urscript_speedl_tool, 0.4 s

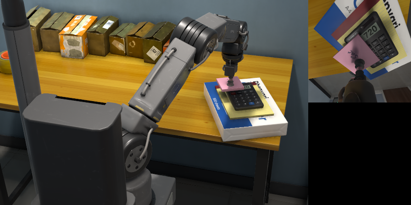R 234 885 1498, 0 100 0, 95 0 -30, 0. Base. Camera 1001, -1 54 84, 100 3 0

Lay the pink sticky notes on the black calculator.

speedl(in_tool([0.000, 0.000, 0.000, 0.00, 0.00, 0.00]), a=5)
rq_move(255)
set_base([0.000, -0.108, 0.000])
